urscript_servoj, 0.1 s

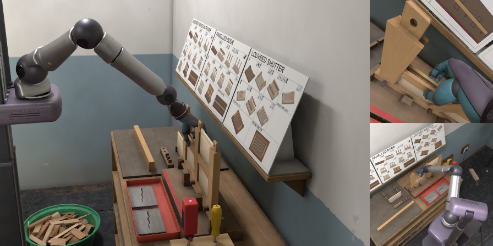R joints 51 62 37 83 -43 13 0, 638 -219 987, -1 1 -100, 100 0 -1, 19, tips 16 31 125, 23 66 124, 3 65 123, -10 40 66, -22 39 59. Torso joints 840. Camera 156 -1708 1653, 27 90 -35, 96 -28 3
servoj([0.8850, 1.0782, 0.6458, 1.4528, -0.7421, 0.2302, -0.0074])
rq_move(204)
set_thumb([0.016, 0.031, 0.125])
set_index([0.023, 0.066, 0.124])
set_middle([0.003, 0.065, 0.123])
set_ring([-0.010, 0.040, 0.066])
set_little([-0.022, 0.039, 0.059])
set_torso([0.840])

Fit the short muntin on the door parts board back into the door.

servoj([0.8857, 1.0778, 0.6467, 1.4534, -0.7424, 0.2306, -0.0074])
rq_move(197)
set_thumb([0.016, 0.029, 0.125])
set_index([0.023, 0.068, 0.124])
set_middle([0.003, 0.067, 0.123])
set_little([-0.021, 0.039, 0.059])
